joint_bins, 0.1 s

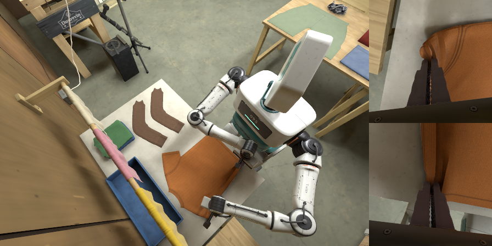R joints 77 -7 -90 110 -104 90 109, 230 120 25, -1 10 -99, 12 -99 -10, 4. L joints 98 38 -105 88 94 -83 82, 515 221 49, 1 6 -100, 54 -84 -5, 4. Torso joints 283. Base. Camera 611 165 1152, -20 -37 -91, -84 55 -4

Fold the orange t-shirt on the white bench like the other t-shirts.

127 134 130 133 127 125 127 1 131 123 129 127 128 123 129 0 128 128 128 128
